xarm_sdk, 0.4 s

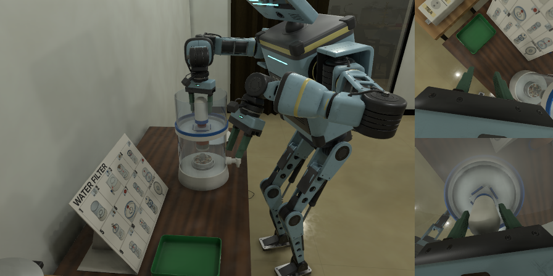R 477 12 325, 0 0 -100, 79 -61 0, 65. L 454 353 313, 40 9 -91, 23 -97 0, 44. Base. Camera 720 1090 761, -21 -86 -46, -97 25 -3
right.set_servo_cartesian([476.7, 11.9, 325.1, 179.8, 0.2, 52.2])
right.set_gripper_position(503)
left.set_servo_cartesian([454.1, 353.1, 313.5, 179.8, -23.9, 13.1])
left.set_gripper_position(340)
base.move(0.0, 0.0, 0.0)

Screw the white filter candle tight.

right.set_servo_cartesian([476.7, 11.4, 324.2, 179.8, 0.3, 57.9])
right.set_gripper_position(194)
left.set_servo_cartesian([454.0, 353.0, 313.3, 179.8, -23.9, 13.1])
